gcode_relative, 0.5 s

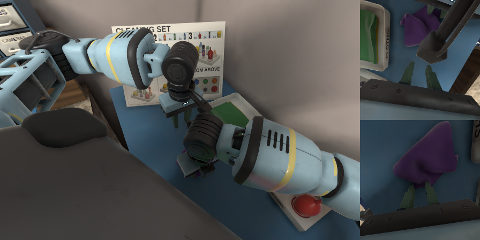R 362 102 5, 4 -1 -100, 89 -46 4, 27. L 439 221 81, 1 -1 -100, -89 46 -1, 30. Base. Head 36 52. Camera 188 44 483, 50 36 -79, 59 -81 0

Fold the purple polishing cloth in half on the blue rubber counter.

T1 G91 G1 X-0.3 Y0.3 Z-10.3
